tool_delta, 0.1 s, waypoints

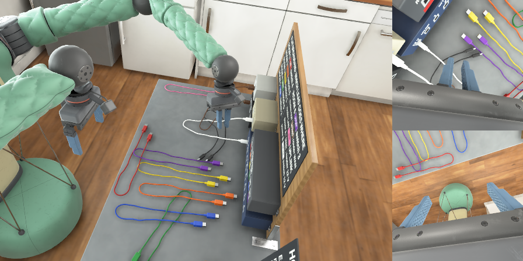R -234 594 534, 0 100 0, -23 0 -97, 110. L 158 755 757, 9 96 -27, -95 0 -31, 17. Camera 902, 6 72 69, 100 -8 0

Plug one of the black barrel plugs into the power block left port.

R501500500 L496511513493499523500
